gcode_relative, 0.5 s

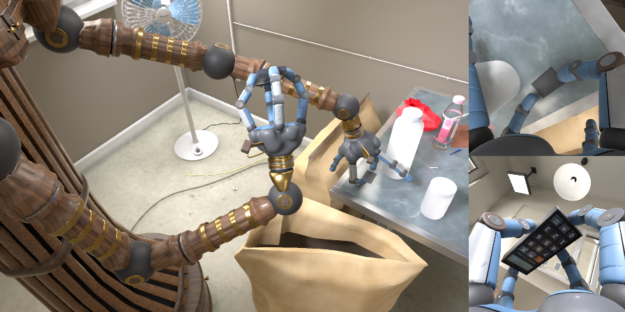R 621 -21 500, 0 62 79, 100 0 0, 55, tips 0 -39 177, 58 1 178, 0 36 179, -96 1 180. L 955 72 8, 32 -20 -93, -67 -74 -7, 56, tips 0 36 165, 136 0 165, 1 -39 170, -136 0 165. Camera 534 -713 933, -2 72 -69, 99 -7 -11

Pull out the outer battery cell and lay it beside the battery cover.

T1 G91 G1 X0.3 Y-0.1 Z-0.2 A0.0 B0.0 C0.0 S39.9
T2 G91 G1 X-20.7 Y8.8 Z48.7 A0.0 B0.0 C0.0 S62.5
T2 M100 (thumb) 0.0 2.8 4.9
T2 M100 (index) 6.3 0.0 -5.4
T2 M100 (middle) -0.6 -0.7 0.6
T2 M100 (ring) -6.1 0.0 -5.3
